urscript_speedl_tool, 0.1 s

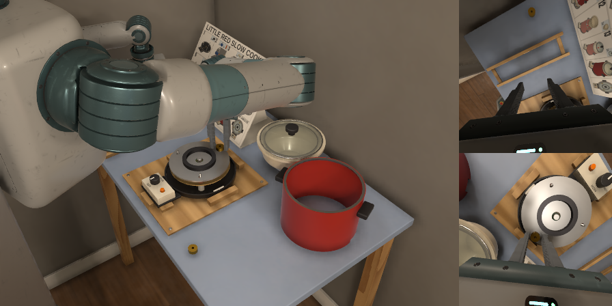R -47 867 1084, 0 100 0, -96 0 29, 34. L -272 813 1224, 0 100 0, 95 0 32, 64. Base. Camera 961, -1 64 77, 100 2 0

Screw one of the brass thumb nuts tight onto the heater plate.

speedl(in_tool([-0.005, 0.001, 0.002, 0.00, 0.00, -2.07]), a=5) # right
rq_move(188) # right
speedl(in_tool([0.000, 0.000, 0.000, 0.00, 0.00, 0.00]), a=5) # left
rq_move(128) # left
set_base([0.000, 0.000, 0.00])
